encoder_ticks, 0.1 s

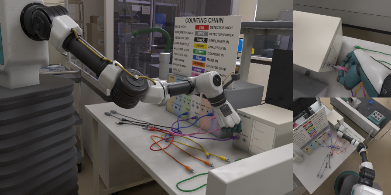R joints 12 54 72 31 -69 123, 442 -684 895, 63 9 -77, -41 -81 -42, 3, tips 18 33 107, 19 56 109, 6 45 62, -10 43 56, -22 42 51. Torso joints 380. Base. Camera -508 -912 1266, 80 54 -27, 56 -83 3
2181,2657,2863,2396,1265,3443,3,18,33,107,19,56,109,6,45,62,-10,43,56,-22,42,51,380,0,0,2048

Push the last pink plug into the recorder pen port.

2242,2626,2806,2366,1256,3404,0,17,36,104,20,47,104,6,45,63,-10,43,55,-22,42,51,380,0,0,2048
